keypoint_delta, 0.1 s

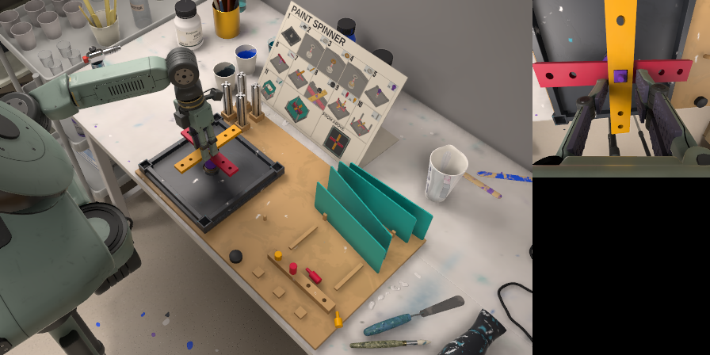R -167 1067 909, 10 99 -10, 68 -14 -72, 37. Camera 1195, -1 80 61, 100 1 0

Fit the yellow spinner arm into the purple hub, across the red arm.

R500491500497501503503499497
